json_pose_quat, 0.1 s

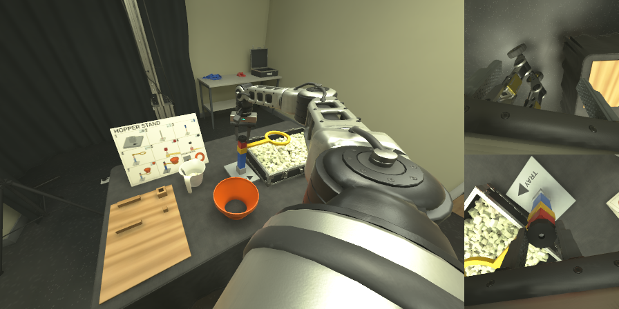R 431 -594 236, 0 0 -100, 87 49 0, 39. L 303 274 306, 0 0 -100, 75 -66 0, 110. Base. Camera 92 -69 620, 48 -63 -61, -80 -61 0
{"right": {"position": [0.431, -0.594, 0.236], "rotation": [0.000, 0.507, 0.862, 0.001], "gripper": 0.039}, "left": {"position": [0.303, 0.274, 0.306], "rotation": [0.000, -0.910, -0.415, -0.001], "gripper": 0.110}, "base": [0.000, 0.000, 0.000]}

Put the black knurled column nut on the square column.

{"right": {"position": [0.431, -0.594, 0.232], "rotation": [0.001, 0.507, 0.862, 0.002], "gripper": 0.033}}
